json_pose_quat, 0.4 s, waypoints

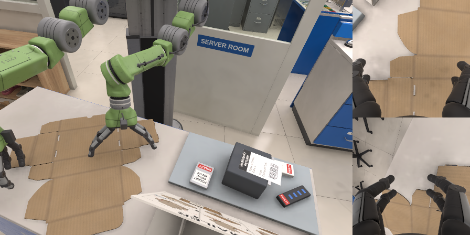R 650 -455 42, 25 3 -97, -96 -11 -25, 69, tips 18 -43 147, 18 43 147, -18 43 147, -18 -43 147. L 594 -145 33, 38 -3 -92, 12 -99 8, 126, tips 18 96 131, 18 -96 133, -18 -96 133, -18 96 133. Base. Camera 1022 -73 573, -72 15 -68, 16 99 6
{"right": {"position": [0.650, -0.455, 0.042], "rotation": [0.097, -0.742, 0.658, -0.085], "gripper": 0.069, "thumb": [0.018, -0.043, 0.147], "index": [0.018, 0.043, 0.147], "middle": [-0.018, 0.043, 0.147], "ring": [-0.018, -0.043, 0.147]}, "left": {"position": [0.594, -0.145, 0.033], "rotation": [0.028, 0.979, 0.067, 0.193], "gripper": 0.126, "thumb": [0.018, 0.096, 0.131], "index": [0.018, -0.096, 0.133], "middle": [-0.018, -0.096, 0.133], "ring": [-0.018, 0.096, 0.133]}, "base": [0.000, 0.000, 0.000]}

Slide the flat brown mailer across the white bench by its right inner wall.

{"right": {"position": [0.652, -0.459, 0.020], "rotation": [0.097, -0.741, 0.659, -0.086], "gripper": 0.070, "thumb": [0.018, -0.044, 0.147]}, "left": {"position": [0.596, -0.150, 0.011], "rotation": [0.030, 0.979, 0.067, 0.190], "index": [0.018, -0.096, 0.132], "middle": [-0.018, -0.096, 0.132], "ring": [-0.018, 0.096, 0.132]}}
